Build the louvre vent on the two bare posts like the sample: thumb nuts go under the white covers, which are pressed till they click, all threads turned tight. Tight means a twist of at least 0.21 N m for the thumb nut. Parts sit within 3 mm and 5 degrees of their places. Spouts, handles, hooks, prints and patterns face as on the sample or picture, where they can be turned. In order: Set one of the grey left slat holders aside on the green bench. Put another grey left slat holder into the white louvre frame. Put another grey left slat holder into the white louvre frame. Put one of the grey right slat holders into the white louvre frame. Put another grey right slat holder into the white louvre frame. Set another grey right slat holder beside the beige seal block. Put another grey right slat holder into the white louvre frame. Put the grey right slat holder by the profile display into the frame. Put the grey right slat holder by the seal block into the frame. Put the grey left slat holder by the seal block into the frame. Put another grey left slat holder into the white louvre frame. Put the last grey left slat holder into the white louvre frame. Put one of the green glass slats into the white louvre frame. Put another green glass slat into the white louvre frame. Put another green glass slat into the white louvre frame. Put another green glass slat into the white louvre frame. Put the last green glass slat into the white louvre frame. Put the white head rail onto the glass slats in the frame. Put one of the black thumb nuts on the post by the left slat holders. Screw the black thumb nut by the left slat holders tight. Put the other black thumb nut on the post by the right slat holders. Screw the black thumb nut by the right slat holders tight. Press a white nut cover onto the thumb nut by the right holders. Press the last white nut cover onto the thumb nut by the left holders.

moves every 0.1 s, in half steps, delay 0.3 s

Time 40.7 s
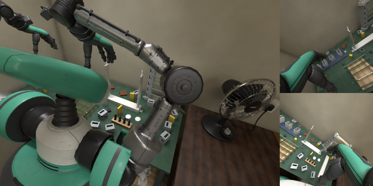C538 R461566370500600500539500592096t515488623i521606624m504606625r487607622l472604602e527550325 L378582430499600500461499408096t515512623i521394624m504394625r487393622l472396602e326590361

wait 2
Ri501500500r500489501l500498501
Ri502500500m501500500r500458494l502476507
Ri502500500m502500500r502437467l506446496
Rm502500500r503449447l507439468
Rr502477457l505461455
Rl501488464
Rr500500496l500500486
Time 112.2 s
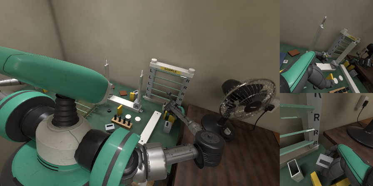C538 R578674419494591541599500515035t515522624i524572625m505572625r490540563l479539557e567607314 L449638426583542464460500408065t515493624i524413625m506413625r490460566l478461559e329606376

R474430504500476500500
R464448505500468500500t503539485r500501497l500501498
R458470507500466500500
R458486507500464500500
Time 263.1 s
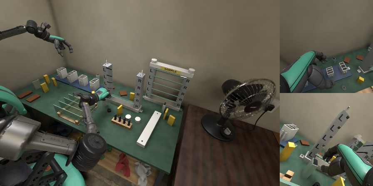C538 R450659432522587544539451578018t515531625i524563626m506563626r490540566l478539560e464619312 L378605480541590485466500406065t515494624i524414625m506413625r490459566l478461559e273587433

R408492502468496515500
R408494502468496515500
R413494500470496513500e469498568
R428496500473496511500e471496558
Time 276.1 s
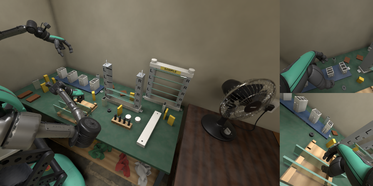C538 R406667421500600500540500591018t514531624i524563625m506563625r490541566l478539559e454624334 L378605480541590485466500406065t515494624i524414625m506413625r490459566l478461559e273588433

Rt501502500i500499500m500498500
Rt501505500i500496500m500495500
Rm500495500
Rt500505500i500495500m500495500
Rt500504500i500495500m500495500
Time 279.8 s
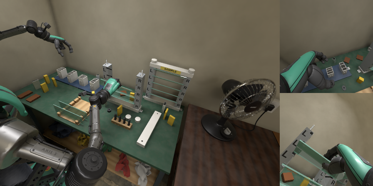C538 R474626425536557574523418553000t516539624i524554625m506554625r490542556l478542551e468611293 L378605480541590485466500406065t515494624i524414625m506413625r490459566l478461559e273588433

R506502516499500497500t501516494r500501500
R505502515499500497500
R504504512
R503504509
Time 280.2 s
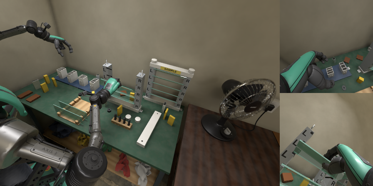C538 R474627427537557573522418553000t516539624i524554625m506554625r490542556l478542551e468611295 L378605480541590485466500406065t515494624i524414625m506413625r490459566l478461559e273588433

R501504510
R499504509
R499506509
R502506508
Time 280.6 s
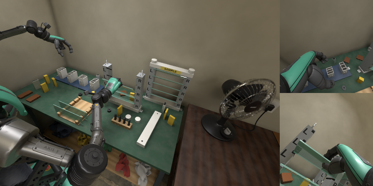C538 R475628430537557573521418553000t515539624i524554625m506554625r490543556l478542551e468613298 L378605480541590485466500406065t515494624i524414625m506413625r490459566l478461559e273588433

R504510508502498501500
R506512506502496501500
R506516506501496503500
R506516506501496503500
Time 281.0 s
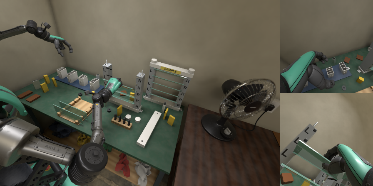C538 R475629432537557573521418553000t515539624i524554625m506554625r490543556l478542551e467614300 L378605480541590485466500406065t515494624i524414625m506413625r490459566l478461559e273588433

hold
hold
hold
hold
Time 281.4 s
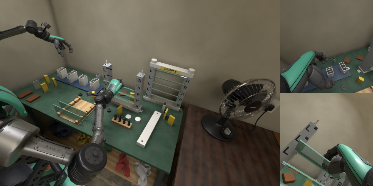C538 R477633433534557575521418553000t515539624i524554625m506554625r490543556l478542551e467616300 L378605480541590485466500406065t515494624i524414625m506413625r490459566l478461559e273588433

R502506504
R506514513
R508520517
R508518517
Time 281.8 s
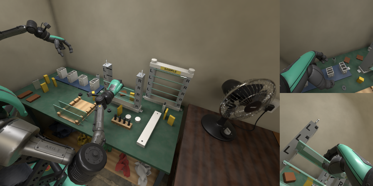C538 R477633434534557575521418553000t515539624i524554625m506554625r490543556l478542551e466616300 L378605480541590485466500406065t515494624i524414625m506413625r490459566l478461559e273588433

R506516516
R506514513e499502516
R505512511
R504510508
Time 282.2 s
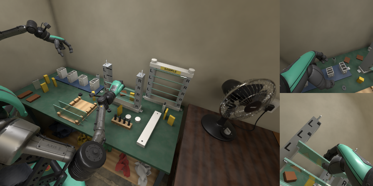C538 R478637438534557575521418553000t515539624i524554625m506554625r490543556l478542551e465618304 L378605480541590485466500406065t515494624i524414625m506413625r490459566l478461559e273588433

R501506506
hold
hold
hold
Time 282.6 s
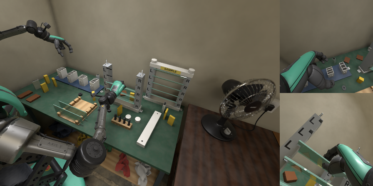C538 R480639440534557575521418553000t515539624i524554625m506554625r490543556l478542551e465619307 L378605480541590485466500406065t515494624i524414625m506413625r490459566l478461559e273588433

R500500500500500500500
hold
hold
hold
R500498500
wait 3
R500500500t501515494i498492497
Rt500507498i499496499m500496499
Rt500499500i500501500m500501500
hold
Rt500499500i500502500m500502500
Rt500499500i500502500m500502500
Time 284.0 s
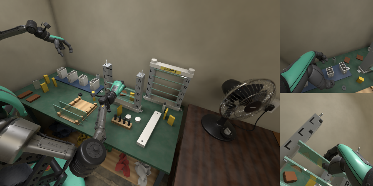C538 R479639440534557575521418553002t515538624i524554625m506554626r490543556l478542551e464619307 L378605480541590485466500406065t515494624i524414625m506413625r490459566l478461559e273588433

Rt500497500i500504500m500503500
Rt500493500i500507500m500507500r500498503l500499501
Rt500494500r500498506l501498505
Rr500498506l500499504
Rt500499500r500500503l500499503
Rr500500502l500500502
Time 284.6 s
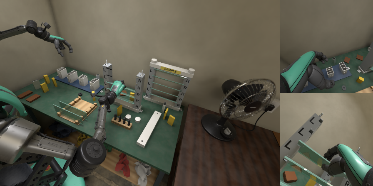C538 R479639440534557575521418553010t515534624i524560625m506559625r490542556l478541551e464619307 L378605480541590485466500406065t515494624i524414625m506413625r490459566l478461559e273588433

Rr500500502
R493490486l501500502
R483476465499500502500r500500502
R463476451492500504500r500500502l500500502
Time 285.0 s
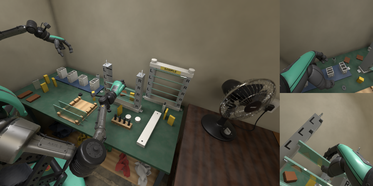C538 R479639440534557575521418553018t515530624i524563625m506563626r490541562l478540556e464619307 L378605480541590485466500406065t515494624i524414625m506413625r490459566l478461559e273588433

R438488452484500506500r500500502
R420504462476500511500l500500502e514472486
R413518472470500513500e512478503
R410524477468500515500e506490516
